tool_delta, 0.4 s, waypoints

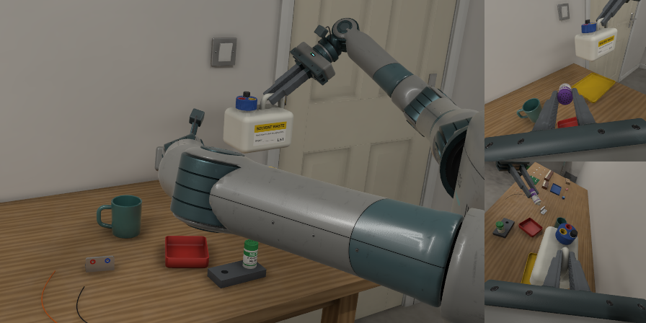R 104 378 1621, -73 64 -24, -52 -29 81, 15. L -77 477 1321, -1 39 92, 100 0 1, 31. Camera 1517, 2 33 94, 100 -7 0

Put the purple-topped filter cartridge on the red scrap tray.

R424469570500500500485 L401500542500500500470
